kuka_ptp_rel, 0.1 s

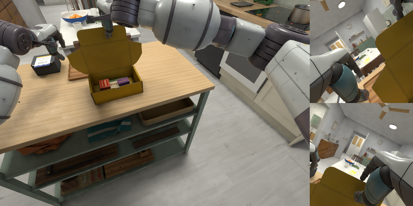R joints 110 44 -74 107 25 -64 73, 900 -116 280, 55 12 -83, 84 -4 55, 20, tips 21 30 153, 22 86 155, 9 54 93. L joints 83 25 -35 92 29 -62 21, 956 89 200, 44 -13 -89, -85 27 -46, 24, tips 22 -27 153, 22 -90 155, 8 -54 93. Torso joints 412. Base. Camera 218 -33 514, 63 -28 -72, -41 -91 0

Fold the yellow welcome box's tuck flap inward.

R: PTP_REL {A1 -0.35, A2 -0.05, A3 0.27, A4 -0.06, A5 -0.10, A6 0.01, A7 -0.16}
R: GRIP(19.8)
L: PTP_REL {A1 -0.08, A2 -0.02, A3 -0.03, A4 -0.09, A5 -0.03, A6 0.09, A7 -0.01}
